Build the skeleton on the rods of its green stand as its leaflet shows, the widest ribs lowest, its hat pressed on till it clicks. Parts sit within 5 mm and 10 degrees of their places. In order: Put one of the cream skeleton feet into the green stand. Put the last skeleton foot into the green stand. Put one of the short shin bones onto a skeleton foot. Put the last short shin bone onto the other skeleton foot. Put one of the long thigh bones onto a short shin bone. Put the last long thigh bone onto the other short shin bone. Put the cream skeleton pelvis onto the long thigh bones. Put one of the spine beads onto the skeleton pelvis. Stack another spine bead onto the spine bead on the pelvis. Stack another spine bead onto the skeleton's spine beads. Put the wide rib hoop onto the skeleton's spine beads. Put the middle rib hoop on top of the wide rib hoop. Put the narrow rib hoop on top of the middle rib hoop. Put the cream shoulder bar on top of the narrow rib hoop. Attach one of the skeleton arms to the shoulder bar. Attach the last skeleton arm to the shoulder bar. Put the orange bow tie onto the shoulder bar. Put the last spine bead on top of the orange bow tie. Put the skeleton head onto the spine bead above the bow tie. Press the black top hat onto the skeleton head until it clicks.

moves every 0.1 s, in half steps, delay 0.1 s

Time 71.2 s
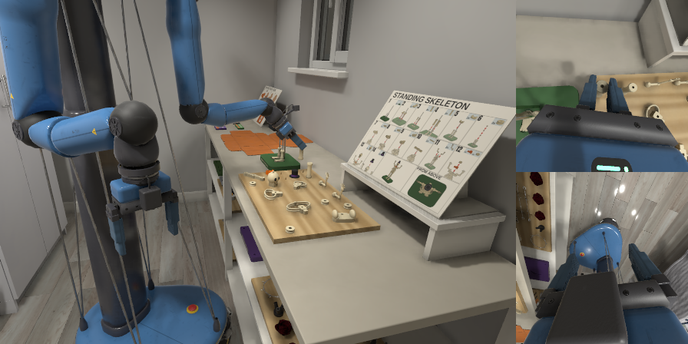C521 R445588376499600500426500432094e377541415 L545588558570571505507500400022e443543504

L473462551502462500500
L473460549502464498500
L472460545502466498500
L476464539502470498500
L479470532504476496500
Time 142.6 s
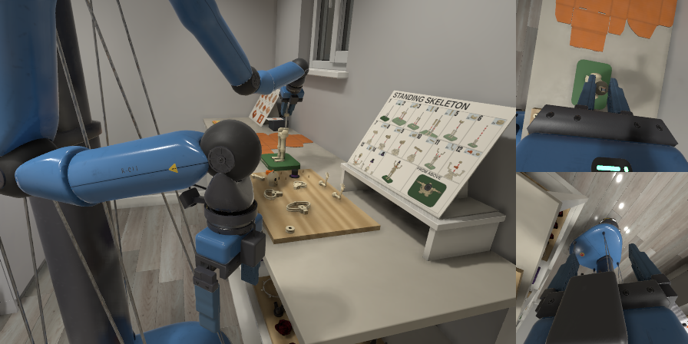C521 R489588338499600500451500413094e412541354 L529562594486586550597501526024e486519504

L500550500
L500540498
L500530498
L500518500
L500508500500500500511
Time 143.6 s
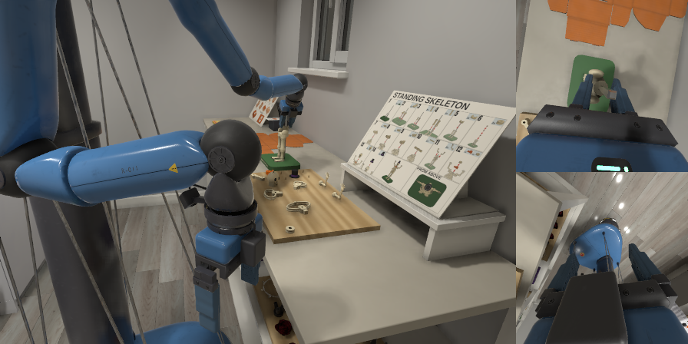C521 R489588338499600500451500413094e412541354 L529575594486586550597501526035e486519504

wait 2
L502492496
L503484492
L504472483
L507464473500502500500
L520474458500506500500
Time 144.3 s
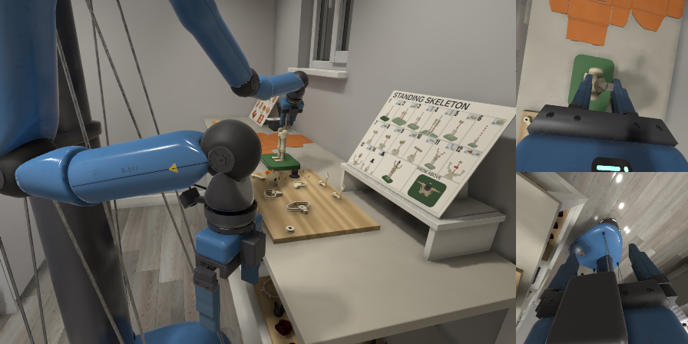C521 R489588338499600500451500413094e412541354 L529571593486586550597501526035e486520503

L533490445500510500500
L541512430500516502500
L547528421500520502519
L546536417502522500500
L544536415502524500500
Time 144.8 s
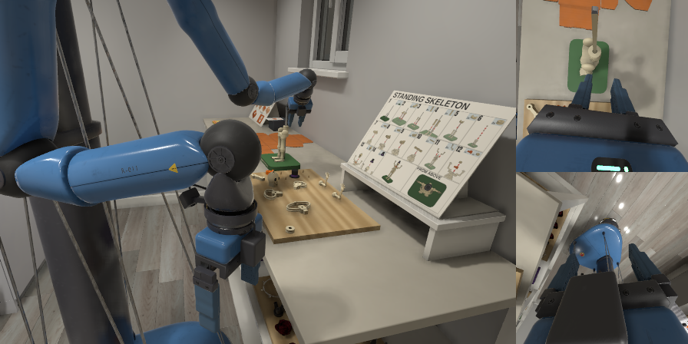C521 R489588338499600500451500413094e412541354 L539571576492585551599501514035e485527492

L540536410500524500500
L535534408500524498500
L531534407502524498500
L527534407502524500500
L521532406500524500500
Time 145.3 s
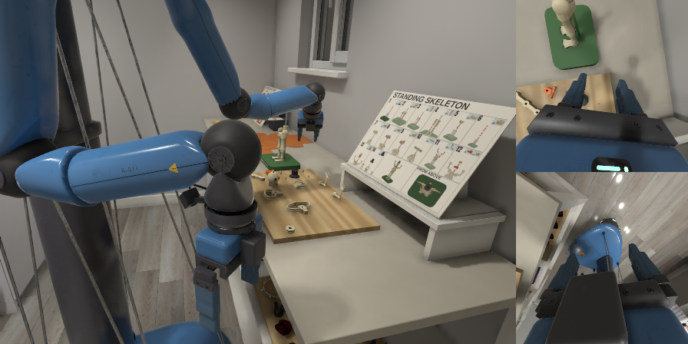C521 R489588338499600500451500413094e412541354 L549580551504585553600500491054e479535477

L515532402500526500500
L509530403500526500500
L505528401500526498500
L501526401502526498500
L495526402502528500500
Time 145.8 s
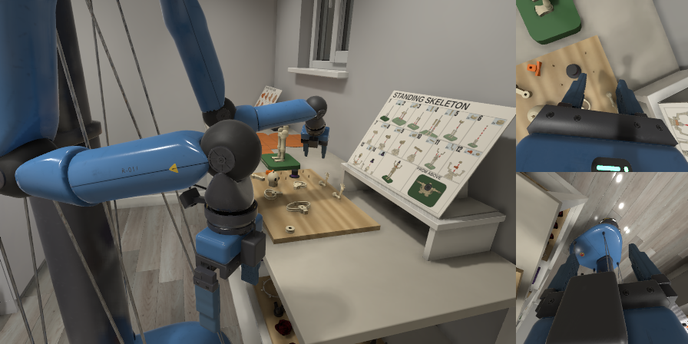C521 R489588338499600500451500413094e412541354 L553589524517584551595500467054e468540465

L489522403500528500500
L483520403500528498500
L479518404500528498500
L473516406500530500500
L465514409500530500500
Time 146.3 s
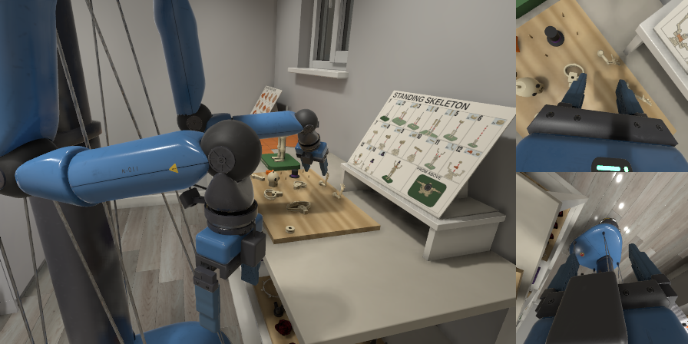C521 R489588338499600500451500413094e412541354 L549595497531583546583500444054e452543458

L459512411500530498500
L456508416500532498500
L452506418500532498500
L453504426500530498500
L454504436500528500500
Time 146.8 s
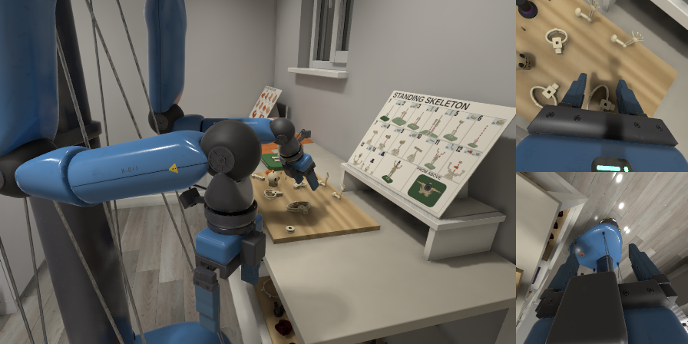C521 R489588338499600500451500413094e412541354 L538597472544582536562500422054e432542458

L461506450500524500500
L470510465500520498500
L484512479498514498500
L495514488498508500500
L502512496500504500500
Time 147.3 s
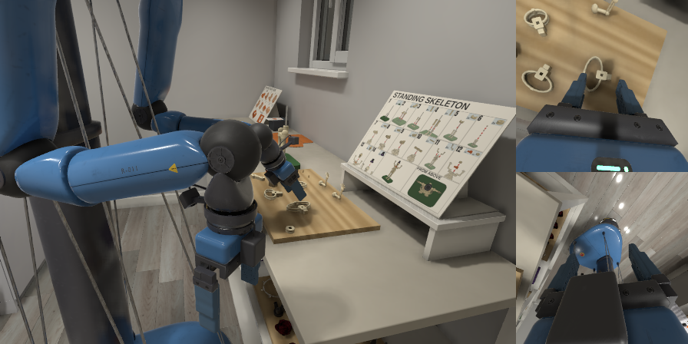C521 R489588338500600500451500413094e412541354 L528599460552581526545500411054e421540462

L504506500
hold
hold
L500500500
hold
L500502500
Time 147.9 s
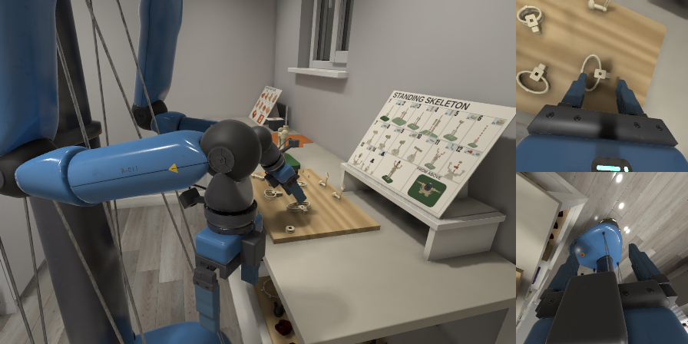C521 R489588338500600500451500413094e412541354 L529601460552581525543500410054e421540462

L504506502
L508512503
L517522504498502502500
L523534508
L525536510
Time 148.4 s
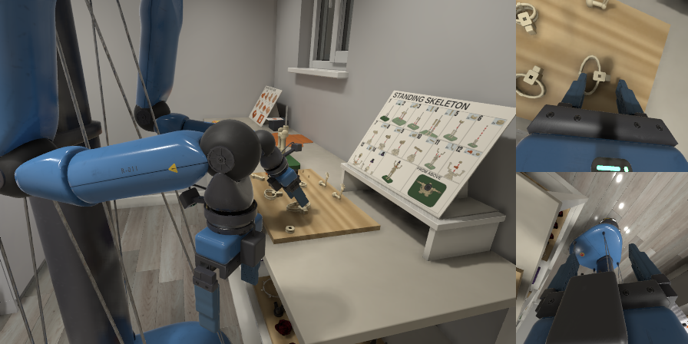C521 R489588338500600500451500413094e412541354 L531605461552582524543500410054e423540461

L521534510
L517526506
L511518505
L506510503
L502506502
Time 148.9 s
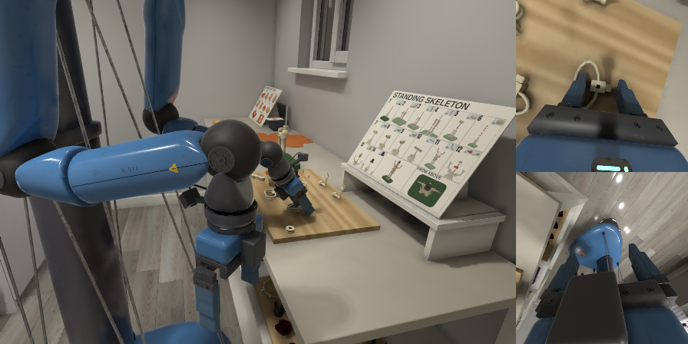C521 R489588338499600500451500413094e412541354 L536613463552582524543500410054e430542459

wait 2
L500498500500500500460
L500500500500500500460
L500500500500500500460
hold
L500498500500500500460
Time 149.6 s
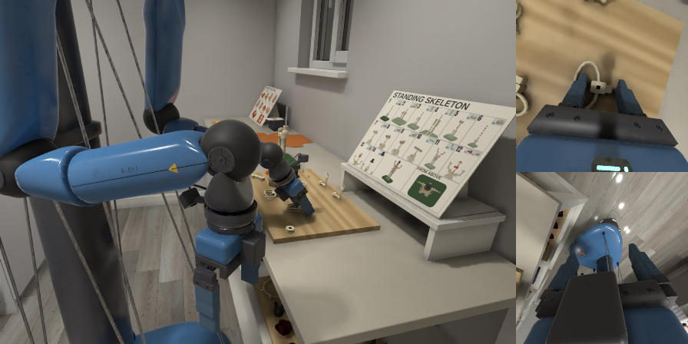C521 R489588338499600500451500413094e412541354 L536613463552582524543500410046e430542459

L500500500500500500490
L498500500500500500490
L500498500500500500490
hold
L500500500
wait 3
L500490500
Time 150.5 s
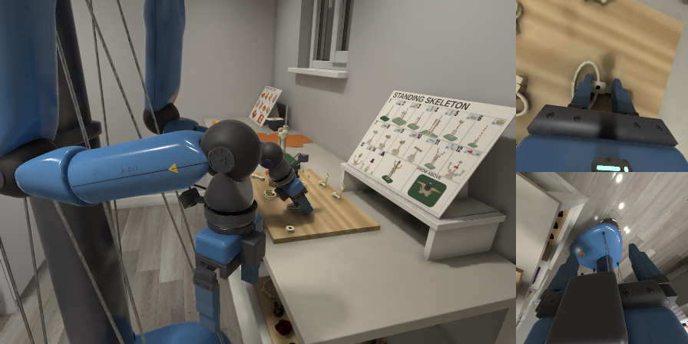C521 R489588338499600500451500413094e412541354 L536613463552582524543500410037e430542459

L500480502
L507468509500496500500
L516458521502492500500
L528460540502484500500
L538466561502476502500
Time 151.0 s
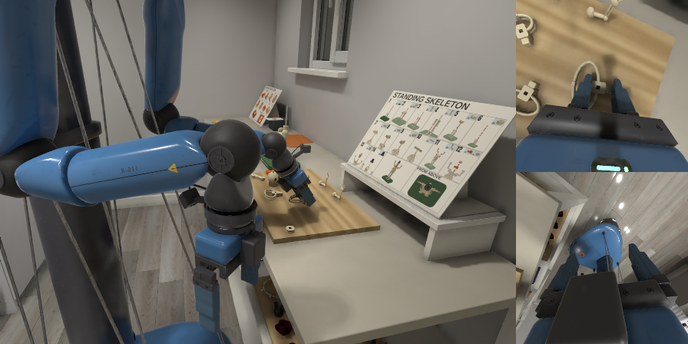C521 R489588338500600500451500413094e412541354 L539606466551582527547500411037e430542458

L543468574502472502500
L542466584502470500500
L539464589502468500500
L533462591502468500500
L525462594502470500500
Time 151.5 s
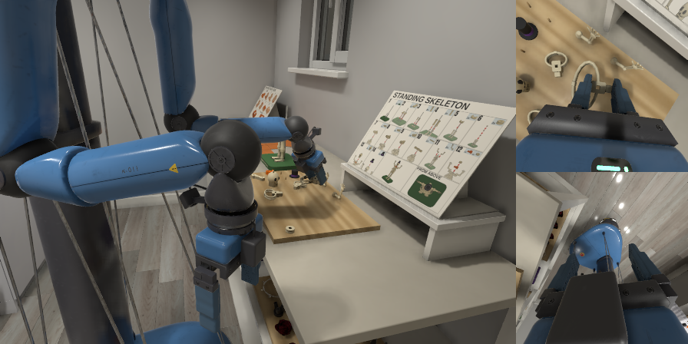C521 R489588338499600500451500413094e412541354 L550596488541582540569501428037e445543457

L519460595502470500500
L513458595502470500500
L509458596502470502500
L503456594502470502500
L497454595500470500500
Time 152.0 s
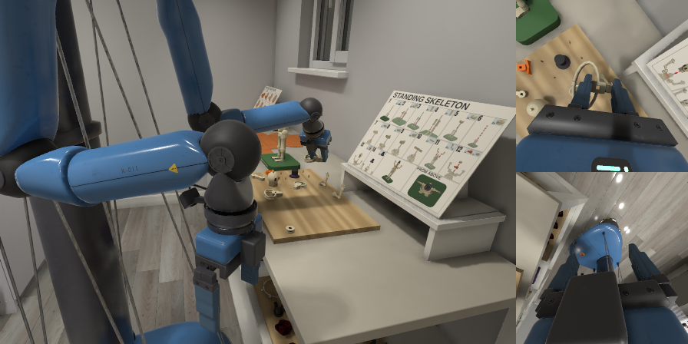C521 R489588338500600500451500413094e412541354 L554585514527582551587502450037e460542461

L491454593500470500500
L487452594502470500500
L481450592502472500500
L477450591500472500500
L470450589500472500500
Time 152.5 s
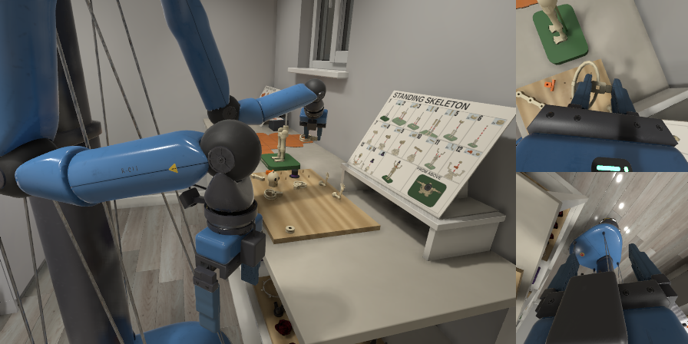C521 R489588338500600500451500413094e412541354 L551572540513582557597502476037e473539470

L466448588500472500500
L462450584500472498500
L460450580502472498500
L459452572502476500500
L460454564500478500500
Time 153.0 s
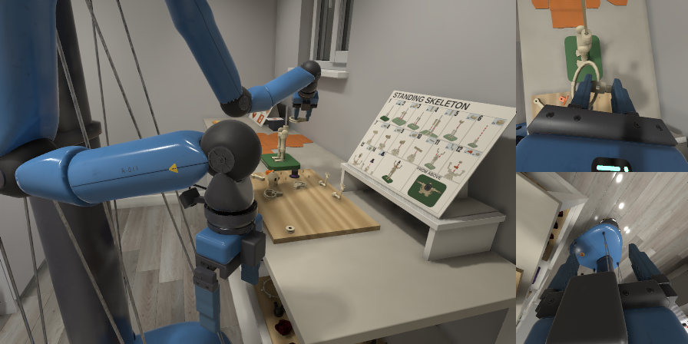C521 R489588338500600500451500413094e412541354 L541559564498581558600500502037e480533482

L464460560500480500500
L465464556500482500500
L469468553500484500500
L473474551500486500500
L478480546500488500500
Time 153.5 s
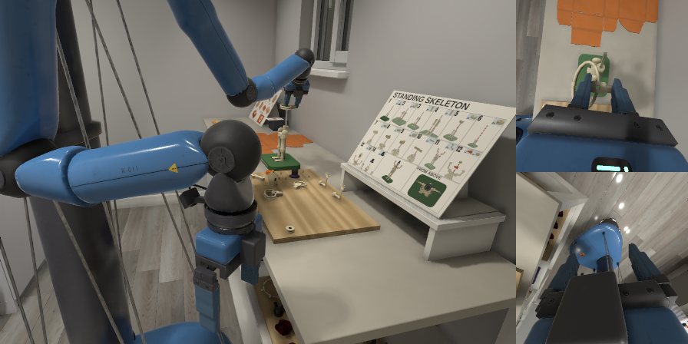C521 R489588338500600500451500413094e412541354 L531549580488582556598500520037e484527493

L484484542500490498500
L491490533
L496496524500498500500
L499498514
L501500506
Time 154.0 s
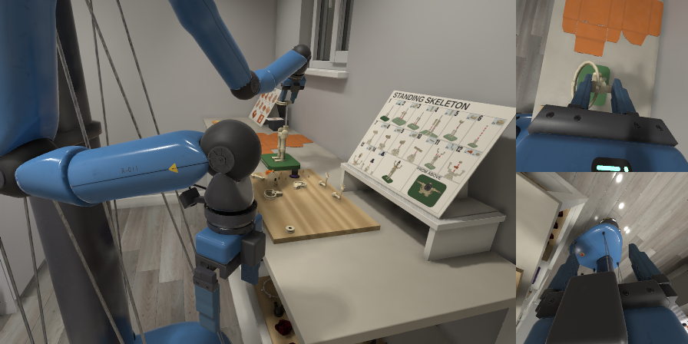C521 R489588338500600500451500413094e412541354 L528546590485582555597500526037e486522500

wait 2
L500500500
hold
L500498502
L503498510
L506498518
L508500521
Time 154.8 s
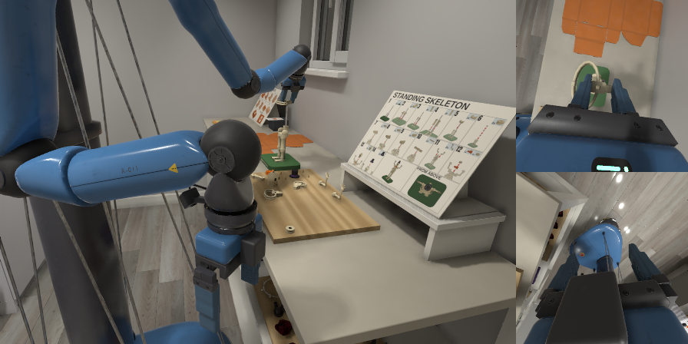C521 R489588338499600500451500413094e412541354 L529546591485582555597500526037e486521501

L508506519
L503510512502500500500
L500512504
L500510498
L500506498
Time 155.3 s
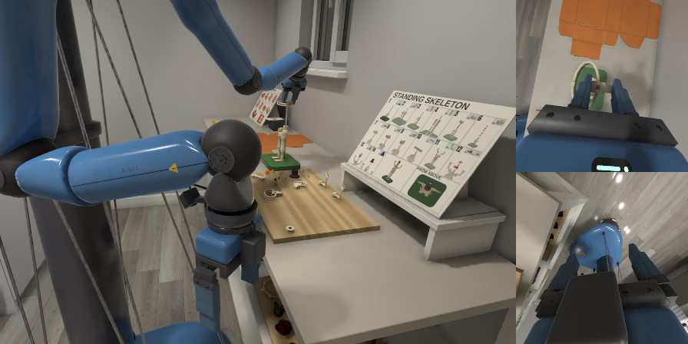C521 R489588338499600500451500413094e412541354 L530548595485582556597500526037e487518504

L500506500
hold
hold
hold
L500506500
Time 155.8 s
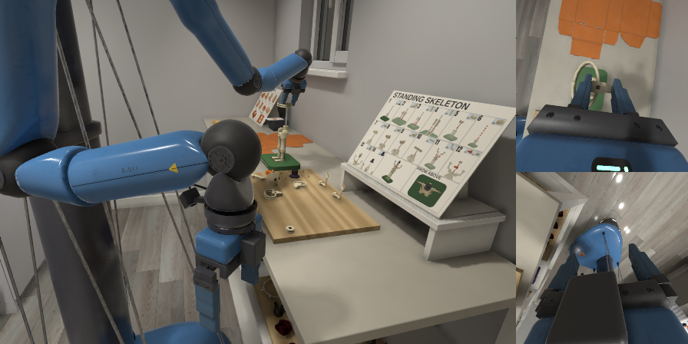C521 R489588338499600500451500413094e412541354 L530549595485582556597500526037e487519503

L500516500
L500532500
L500546500
L500554500
L500556500
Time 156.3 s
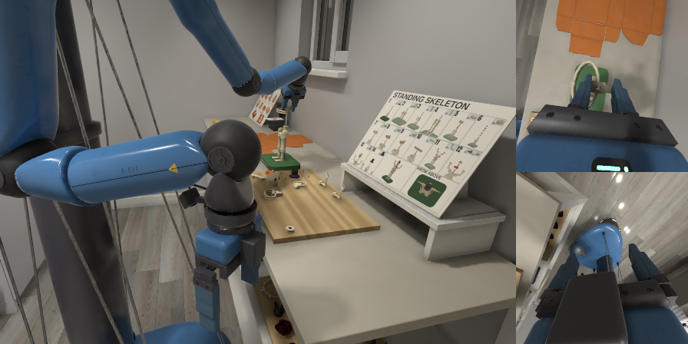C521 R489588338499600500451500413094e412541354 L530558595485582556597500526037e487520503

L500552500
L500546500
L500536500
L500524500
L500514500
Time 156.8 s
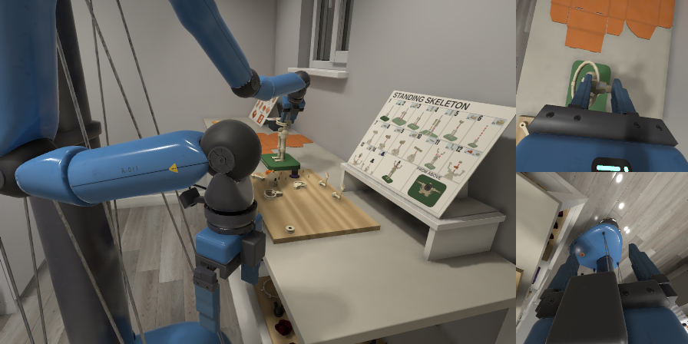C521 R489588338499600500451500413094e412541354 L530570595485582556597500526037e486520502

L500508500500500500511
hold
hold
hold
hold
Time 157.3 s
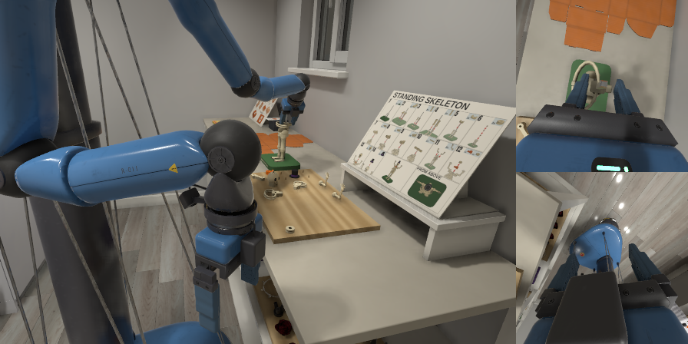C521 R489588338499600500451500413094e412541354 L530572595485582556597500526048e486520502

hold
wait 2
L500494496
L503484490
L506472479
L509462469
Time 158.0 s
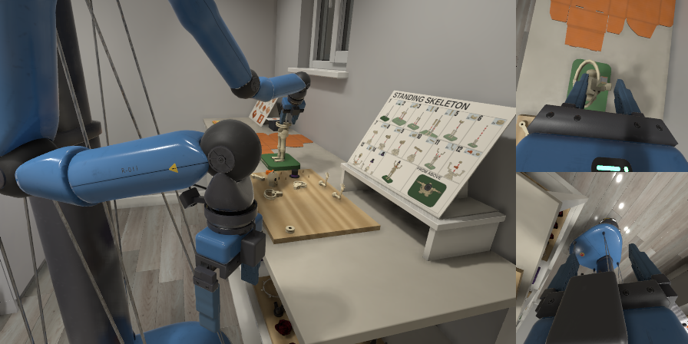C521 R489588338499600500451500413094e412541354 L531569593485582556597500526048e486521501

L519476450498502500500
L527496429
L532518415498502500500
L533532408498502498506
L531538405496502498500
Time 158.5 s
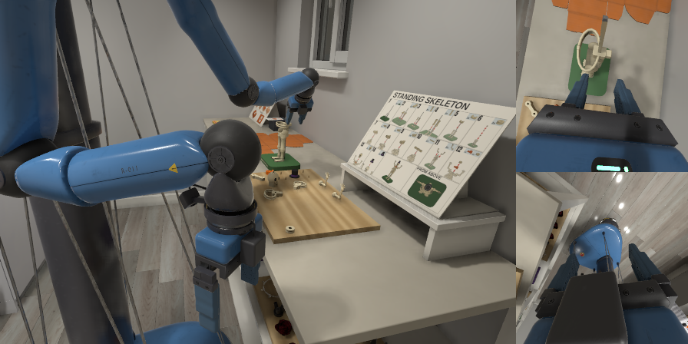C521 R489588338499600500451500413094e412541354 L537568575487582555597500524048e485526492

L525540403496504500500
L519538404
L515538402498502498500
L509536401498502498500
L502536399498504500500
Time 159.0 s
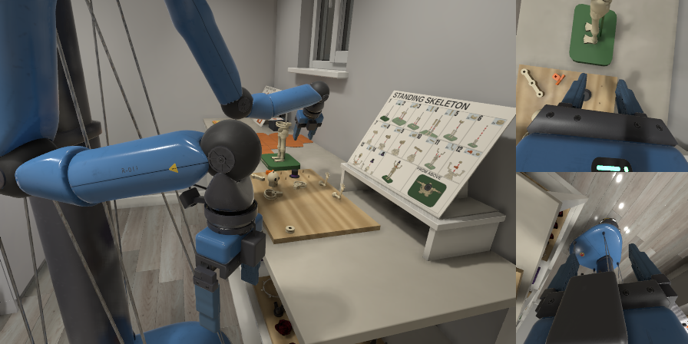C521 R489588338499600500451500413094e412541354 L543579548489584554598499522054e481534478

L496534400
L490534400498504500500
L484532401498504500500
L478530402498504502500
L471528404
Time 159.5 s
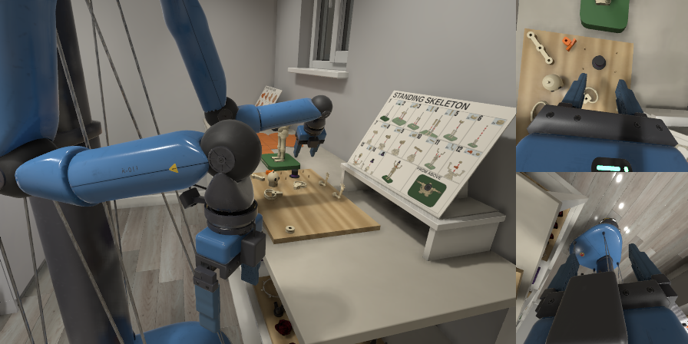C521 R489588338499600500451500413094e412541354 L541588520490584553598500518054e471539465

L463528405500502500500
L457524408502504500500
L449522412502504502500
L444520419502504502500
L441518429502504500500
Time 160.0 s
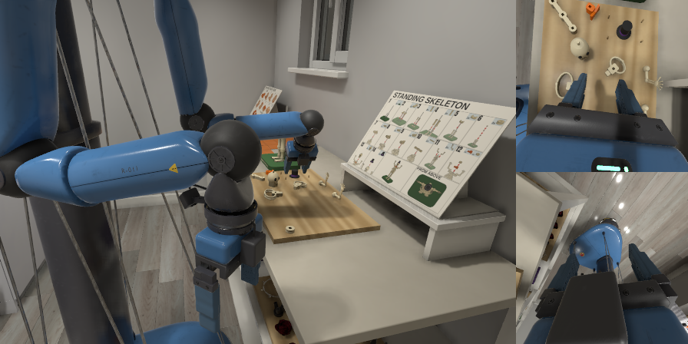C521 R489588338499600500451500413094e412541354 L529594495492583555599500515054e456543458

L445520447502504500500
L455522466
L471520487502502500500
L482518500
L492514503
